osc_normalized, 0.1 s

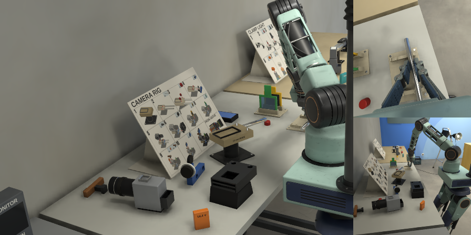R 295 -585 31, 0 -53 -85, -100 0 0, 14. Base. Camera -401 1293 870, 55 -75 -38, -83 -55 -10

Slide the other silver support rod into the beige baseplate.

[0.000, 0.000, 0.040, 0.000, 0.000, 0.000, 1.00, 0.000, 0.000, 0.000]
